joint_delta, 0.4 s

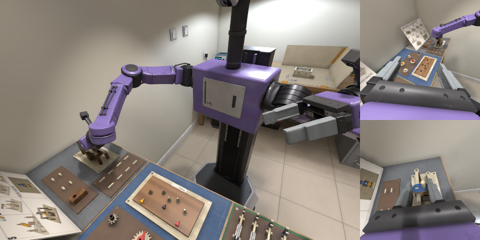R joints 104 31 65 78 11 131 71, 627 -342 96, 18 -80 -57, -97 -22 0, 38. L joints 141 113 82 136 105 72 -52, 380 276 326, 65 -69 -32, -76 -57 -29, 94. Torso joints 649. Base. Camera 705 318 537, -57 -59 -57, -68 73 -7

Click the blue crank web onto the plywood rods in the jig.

R495500501500499498504513 L500501500500500500500500 B500500500
